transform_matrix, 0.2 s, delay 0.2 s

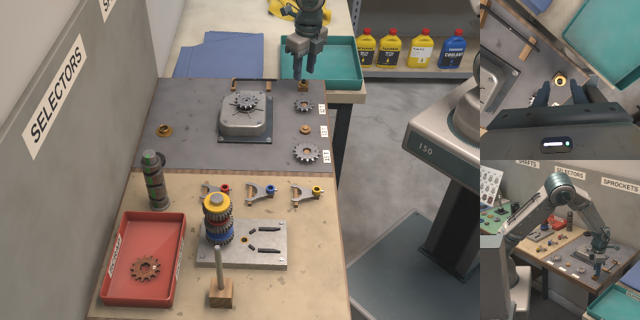R 165 -460 55, 1 -1 -100, -100 -2 -1, 40. Base. Camera 994 284 809, -45 -56 -70, -77 64 -2
matrix: 0.020 -1.000 0.010 0.165 -1.000 -0.020 -0.006 -0.460 0.006 -0.010 -1.000 0.055; gripper: 0.040
base: 0.000 0.000 0.000

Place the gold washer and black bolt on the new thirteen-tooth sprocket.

matrix: 0.020 -1.000 0.006 0.166 -1.000 -0.020 -0.009 -0.460 0.009 -0.006 -1.000 0.053
